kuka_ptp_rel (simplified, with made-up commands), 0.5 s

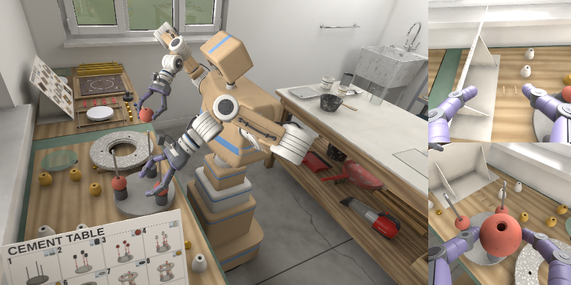R joints 145 12 -92 110 -60 2 -106, 416 31 1121, 61 46 -64, 61 -79 0, 50, tips 0 -32 146, 0 34 146. L joints 153 57 -116 110 -71 -1 -129, 512 376 1104, 76 -1 -64, -1 -100 0, 60, tips 0 38 146, 0 -38 146. Torso joints 381. Base. Camera 613 904 1634, -41 -70 -59, -89 45 8

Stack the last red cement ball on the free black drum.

R: PTP_REL {A1 -0.04, A2 0.01, A3 -0.03, A4 -0.04, A5 0.02, A6 0.00, A7 -0.06}
R: GRIP(34.9)
L: PTP_REL {A1 -0.05, A2 -0.04, A3 -0.01, A4 -0.06, A5 0.04, A6 -0.01, A7 -0.02}
L: GRIP(60.2)
SET_base({forward 4.4, left 5.7, turn_left -2.48})
